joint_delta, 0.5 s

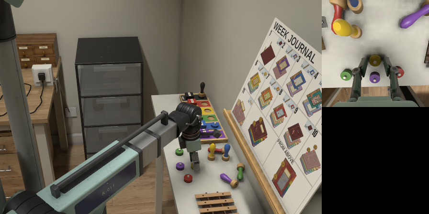R joints -58 92 70 73 -7 -85 43, 409 521 875, 17 5 -98, 27 -96 0, 44. Torso joints 588. Base. Camera 402 -551 1788, -10 84 -53, 99 14 3

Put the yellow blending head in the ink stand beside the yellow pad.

R498506502502500493501477 B500500500
